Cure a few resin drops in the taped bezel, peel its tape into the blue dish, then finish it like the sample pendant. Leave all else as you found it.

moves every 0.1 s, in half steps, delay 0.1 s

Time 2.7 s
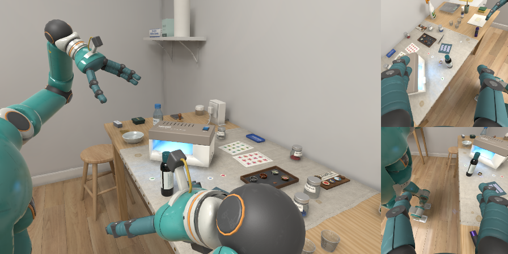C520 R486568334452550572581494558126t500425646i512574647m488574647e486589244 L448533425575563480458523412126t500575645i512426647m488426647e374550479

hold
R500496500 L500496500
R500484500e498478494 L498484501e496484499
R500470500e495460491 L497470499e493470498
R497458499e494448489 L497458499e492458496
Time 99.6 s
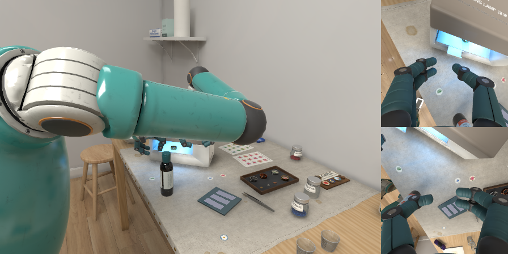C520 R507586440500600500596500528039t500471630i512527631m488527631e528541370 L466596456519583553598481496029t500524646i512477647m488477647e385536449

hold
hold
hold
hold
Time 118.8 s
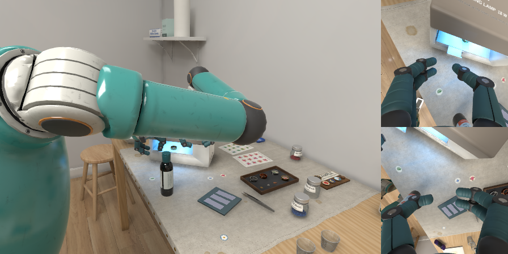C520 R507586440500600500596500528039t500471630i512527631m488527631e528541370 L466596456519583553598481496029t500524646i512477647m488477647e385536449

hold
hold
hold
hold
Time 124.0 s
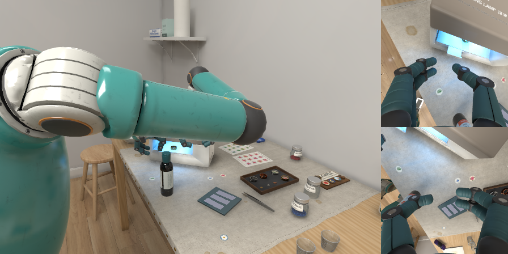C520 R507586440500600500596500528039t500471630i512527631m488527631e528541370 L466596456519583553598481496029t500524646i512477647m488477647e385536449

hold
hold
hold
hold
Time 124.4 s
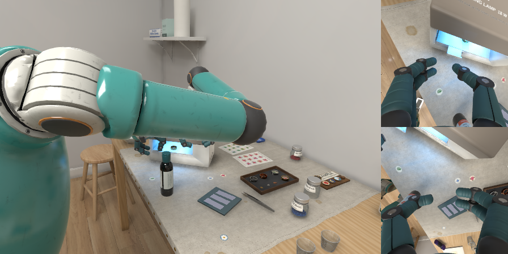C520 R507586440500600500596500528039t500471630i512527631m488527631e528541370 L466596456519583553598481496029t500524646i512477647m488477647e385536449

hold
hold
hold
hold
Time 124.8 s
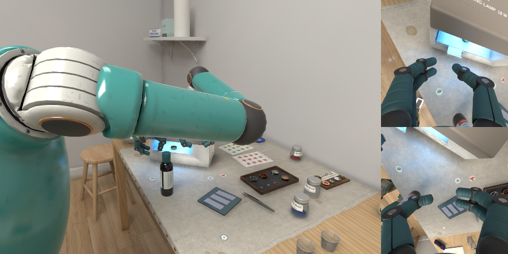C520 R507586440500600500596500528039t500471630i512527631m488527631e528541370 L466596456519583553598481496029t500524646i512477647m488477647e385536449

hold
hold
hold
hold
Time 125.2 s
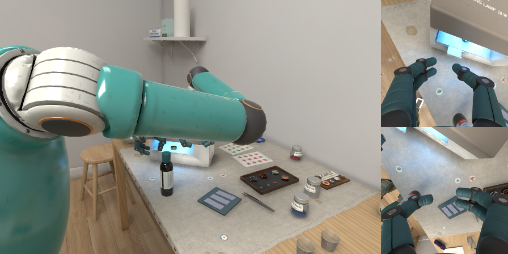C520 R507586440500600500596500528039t500471630i512527631m488527631e528541370 L466596456519583553598481496029t500524646i512477647m488477647e385536449

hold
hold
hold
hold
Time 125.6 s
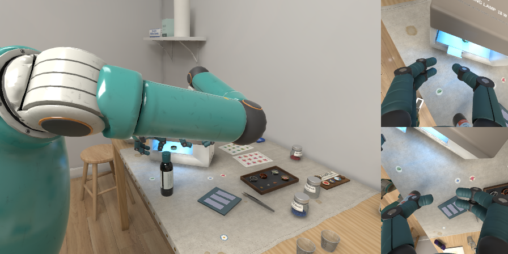C520 R507586440500600500596500528039t500471630i512527631m488527631e528541370 L466596456519583553598481496029t500524646i512477647m488477647e385536449

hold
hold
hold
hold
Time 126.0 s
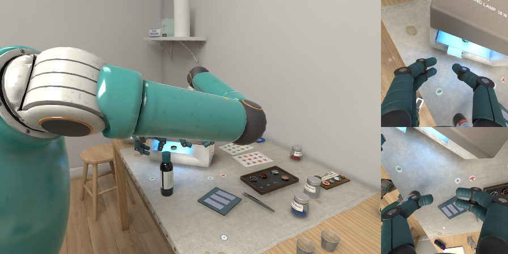C520 R507586440500600500596500528039t500471630i512527631m488527631e528541370 L466596456519583553598481496029t500524646i512477647m488477647e385536449

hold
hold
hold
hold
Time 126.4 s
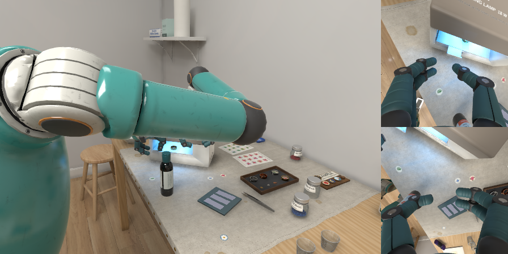C520 R507586440500600500596500528039t500471630i512527631m488527631e528541370 L466596456519583553598481496029t500524646i512477647m488477647e385536449

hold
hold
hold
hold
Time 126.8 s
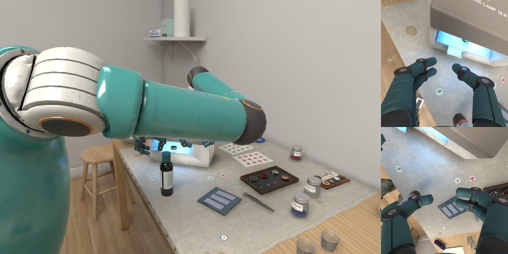C520 R507586440500600500596500528039t500471630i512527631m488527631e528541370 L466596456519583553598481496029t500524646i512477647m488477647e385536449

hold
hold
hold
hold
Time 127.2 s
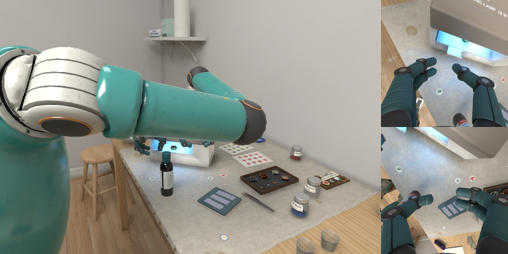C520 R507586440500600500596500528039t500471630i512527631m488527631e528541370 L466596456519583553598481496029t500524646i512477647m488477647e385536449

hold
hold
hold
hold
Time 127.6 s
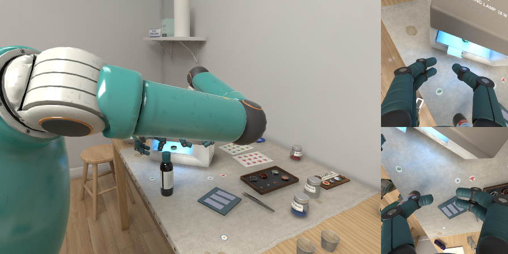C520 R507586440500600500596500528039t500471630i512527631m488527631e528541370 L466596456519583553598481496029t500524646i512477647m488477647e385536449

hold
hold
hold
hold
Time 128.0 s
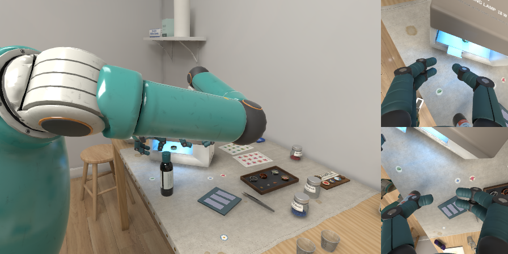C520 R507586440500600500596500528039t500471630i512527631m488527631e528541370 L466596456519583553598481496029t500524646i512477647m488477647e385536449

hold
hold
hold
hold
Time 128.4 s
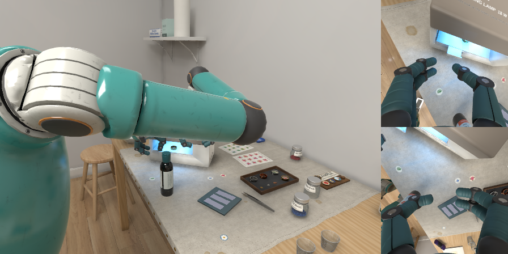C520 R507586440500600500596500528039t500471630i512527631m488527631e528541370 L466596456519583553598481496029t500524646i512477647m488477647e385536449

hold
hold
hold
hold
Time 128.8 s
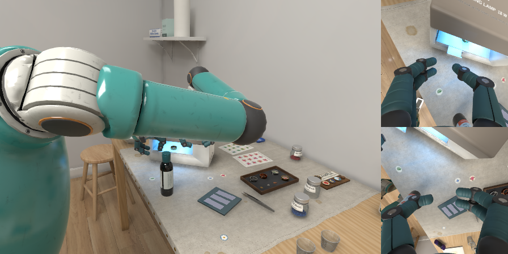C520 R507586440500600500596500528039t500471630i512527631m488527631e528541370 L466596456519583553598481496029t500524646i512477647m488477647e385536449

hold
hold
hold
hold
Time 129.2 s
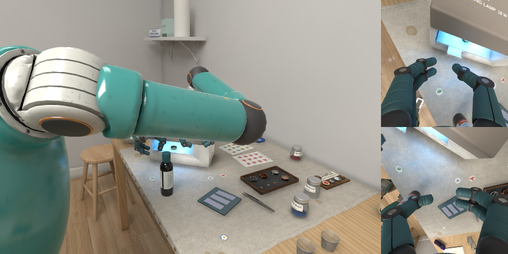C520 R507586440500600500596500528039t500471630i512527631m488527631e528541370 L466596456519583553598481496029t500524646i512477647m488477647e385536449

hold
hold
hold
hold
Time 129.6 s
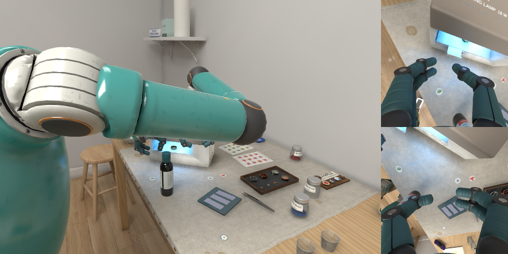C520 R507586440500600500596500528039t500471630i512527631m488527631e528541370 L466596456519583553598481496029t500524646i512477647m488477647e385536449

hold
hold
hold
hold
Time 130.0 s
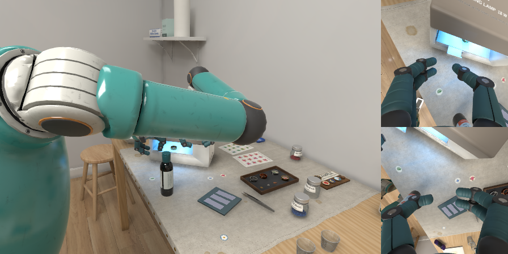C520 R507586440500600500596500528039t500471630i512527631m488527631e528541370 L466596456519583553598481496029t500524646i512477647m488477647e385536449

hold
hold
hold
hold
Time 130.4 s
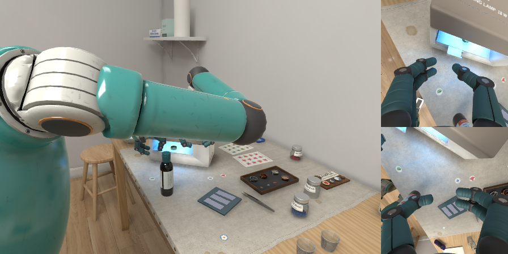C520 R507586440500600500596500528039t500471630i512527631m488527631e528541370 L466596456519583553598481496029t500524646i512477647m488477647e385536449

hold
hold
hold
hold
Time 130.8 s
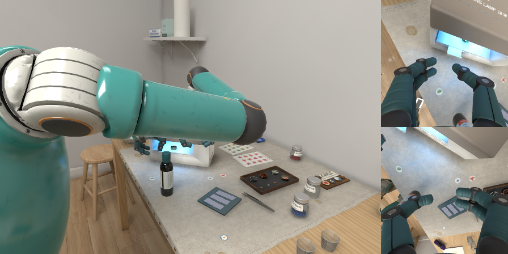C520 R507586440500600500596500528039t500471630i512527631m488527631e528541370 L466596456519583553598481496029t500524646i512477647m488477647e385536449

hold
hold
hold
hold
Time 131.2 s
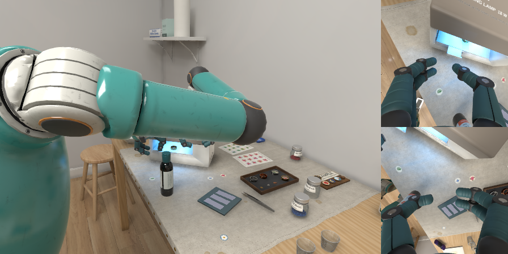C520 R507586440500600500596500528039t500471630i512527631m488527631e528541370 L466596456519583553598481496029t500524646i512477647m488477647e385536449

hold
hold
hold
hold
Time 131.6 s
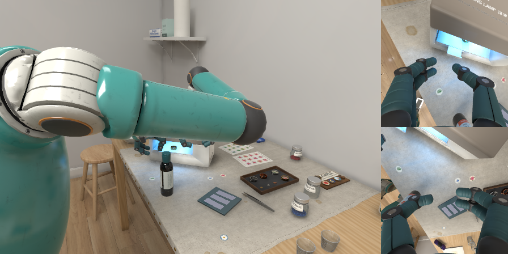C520 R507586440500600500596500528039t500471630i512527631m488527631e528541370 L466596456519583553598481496029t500524646i512477647m488477647e385536449

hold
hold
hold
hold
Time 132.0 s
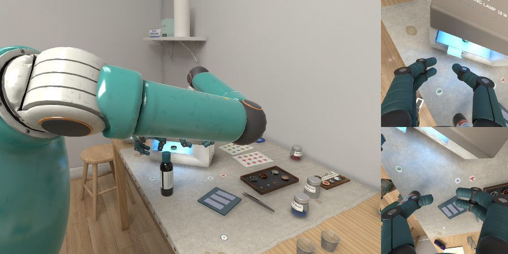C520 R507586440500600500596500528039t500471630i512527631m488527631e528541370 L466596456519583553598481496029t500524646i512477647m488477647e385536449

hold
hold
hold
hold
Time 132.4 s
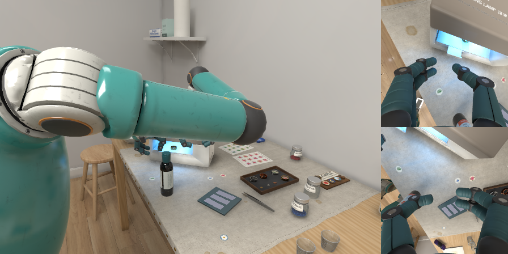C520 R507586440500600500596500528039t500471630i512527631m488527631e528541370 L466596456519583553598481496029t500524646i512477647m488477647e385536449

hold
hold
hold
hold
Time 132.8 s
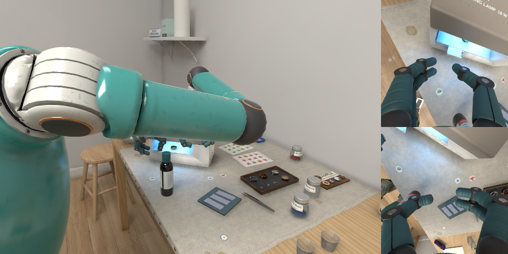C520 R507586440500600500596500528039t500471630i512527631m488527631e528541370 L466596456519583553598481496029t500524646i512477647m488477647e385536449

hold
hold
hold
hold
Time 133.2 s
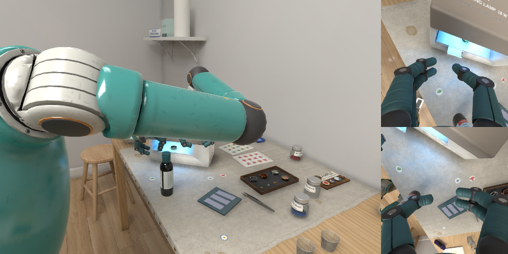C520 R507586440500600500596500528039t500471630i512527631m488527631e528541370 L466596456519583553598481496029t500524646i512477647m488477647e385536449

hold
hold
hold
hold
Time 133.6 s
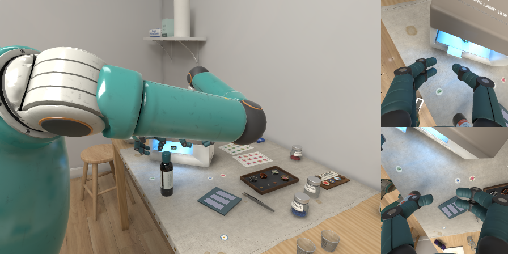C520 R507586440500600500596500528039t500471630i512527631m488527631e528541370 L466596456519583553598481496029t500524646i512477647m488477647e385536449

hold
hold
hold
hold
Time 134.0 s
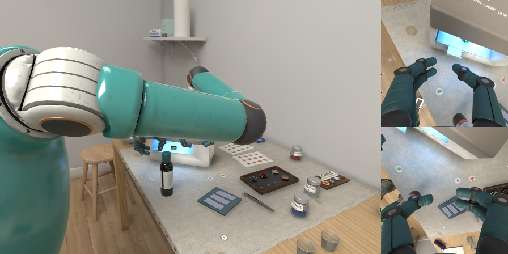C520 R507586440500600500596500528039t500471630i512527631m488527631e528541370 L466596456519583553598481496029t500524646i512477647m488477647e385536449

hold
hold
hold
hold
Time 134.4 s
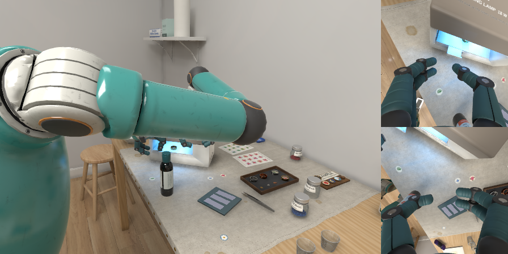C520 R507586440500600500596500528039t500471630i512527631m488527631e528541370 L466596456519583553598481496029t500524646i512477647m488477647e385536449

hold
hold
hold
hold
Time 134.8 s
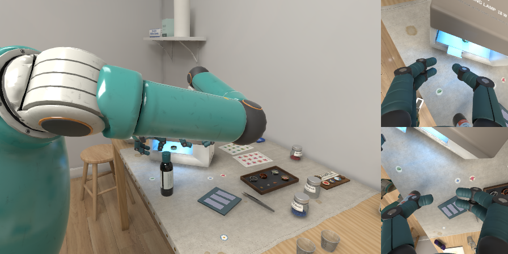C520 R507586440500600500596500528039t500471630i512527631m488527631e528541370 L466596456519583553598481496029t500524646i512477647m488477647e385536449

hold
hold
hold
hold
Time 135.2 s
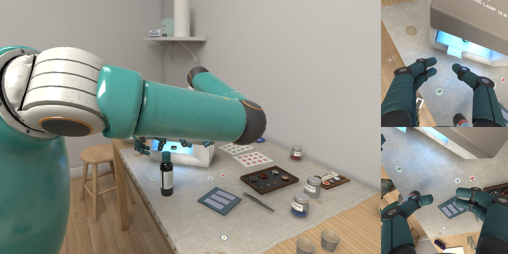C520 R507586440500600500596500528039t500471630i512527631m488527631e528541370 L466596456519583553598481496029t500524646i512477647m488477647e385536449

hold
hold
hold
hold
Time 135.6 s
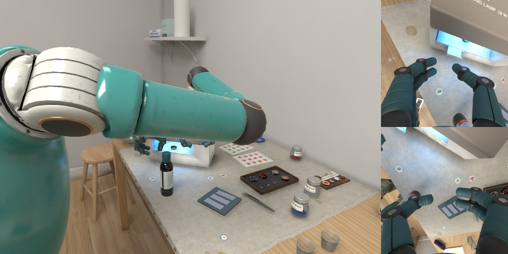C520 R507586440500600500596500528039t500471630i512527631m488527631e528541370 L466596456519583553598481496029t500524646i512477647m488477647e385536449

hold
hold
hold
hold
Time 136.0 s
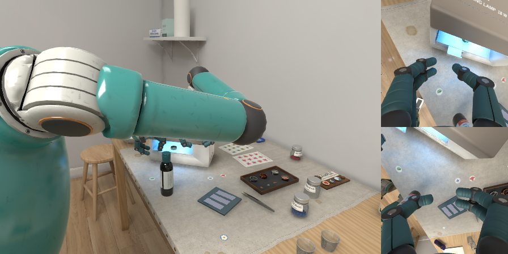C520 R507586440500600500596500528039t500471630i512527631m488527631e528541370 L466596456519583553598481496029t500524646i512477647m488477647e385536449

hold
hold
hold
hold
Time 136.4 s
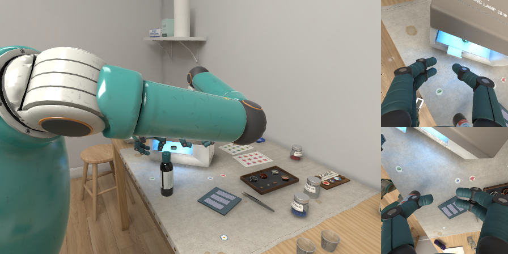C520 R507586440500600500596500528039t500471630i512527631m488527631e528541370 L466596456519583553598481496029t500524646i512477647m488477647e385536449

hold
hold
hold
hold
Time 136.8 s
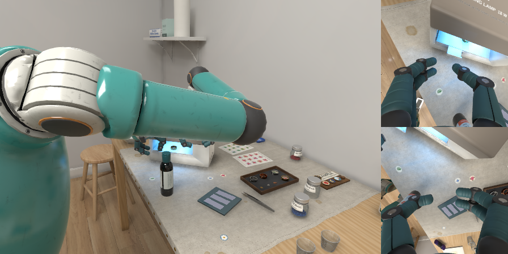C520 R507586440500600500596500528039t500471630i512527631m488527631e528541370 L466596456519583553598481496029t500524646i512477647m488477647e385536449

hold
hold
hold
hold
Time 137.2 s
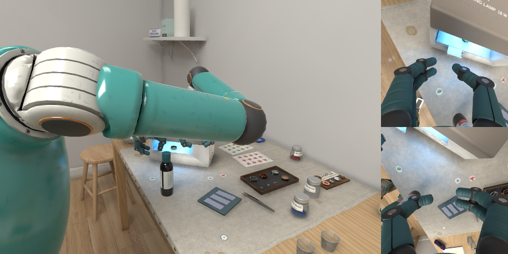C520 R507586440500600500596500528039t500471630i512527631m488527631e528541370 L466596456519583553598481496029t500524646i512477647m488477647e385536449

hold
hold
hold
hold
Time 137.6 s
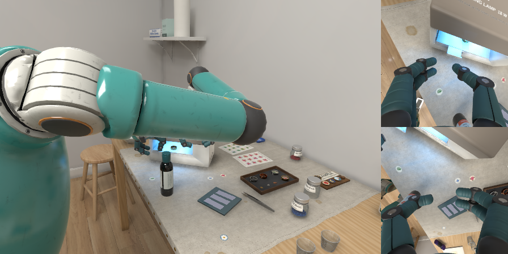C520 R507586440500600500596500528039t500471630i512527631m488527631e528541370 L466596456519583553598481496029t500524646i512477647m488477647e385536449

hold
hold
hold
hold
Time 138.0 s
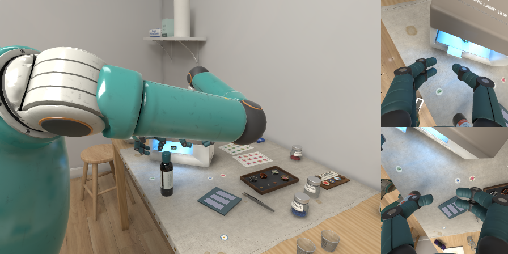C520 R507586440500600500596500528039t500471630i512527631m488527631e528541370 L466596456519583553598481496029t500524646i512477647m488477647e385536449

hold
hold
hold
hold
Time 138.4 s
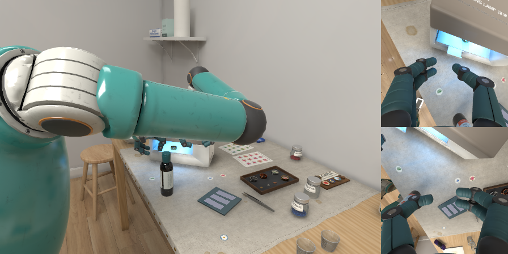C520 R507586440500600500596500528039t500471630i512527631m488527631e528541370 L466596456519583553598481496029t500524646i512477647m488477647e385536449

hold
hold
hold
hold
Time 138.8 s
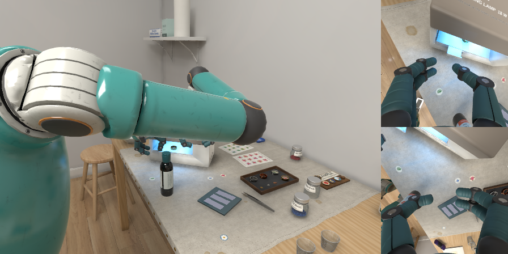C520 R507586440500600500596500528039t500471630i512527631m488527631e528541370 L466596456519583553598481496029t500524646i512477647m488477647e385536449

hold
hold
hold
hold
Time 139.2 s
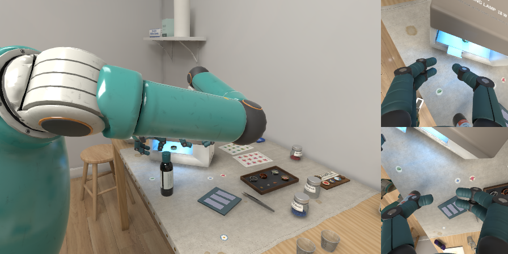C520 R507586440500600500596500528039t500471630i512527631m488527631e528541370 L466596456519583553598481496029t500524646i512477647m488477647e385536449

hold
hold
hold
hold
